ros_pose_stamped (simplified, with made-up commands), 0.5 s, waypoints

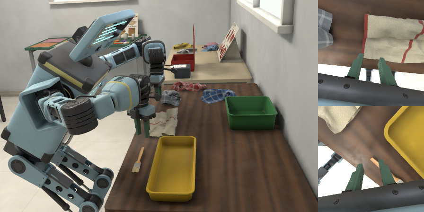R 436 -230 71, 0 1 -100, 83 -55 0, 34. L 459 132 94, 0 1 -100, -11 -99 -1, 34. Base. Camera 674 -1431 645, -13 93 -35, 99 11 -6
right_pose: {position: {x: 0.4358, y: -0.2297, z: 0.0711}, orientation: {x: -0.882, y: -0.472, z: -0.002, w: 0.003}}
right_gripper: {position: 0.0344}
left_pose: {position: {x: 0.4588, y: 0.1322, z: 0.0942}, orientation: {x: -0.998, y: 0.057, z: -0.001, w: 0.004}}
left_gripper: {position: 0.0344}
base: {forward: 0.0000, left: 0.0000, turn_left: 0.000}

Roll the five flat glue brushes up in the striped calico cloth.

right_pose: {position: {x: 0.4391, y: -0.1387, z: 0.0693}, orientation: {x: -0.978, y: -0.207, z: 0.002, w: 0.003}}
left_pose: {position: {x: 0.4513, y: 0.1159, z: 0.0775}, orientation: {x: -1.000, y: 0.028, z: -0.001, w: 0.000}}
base: {forward: -0.0001, left: 0.0000, turn_left: 0.000}
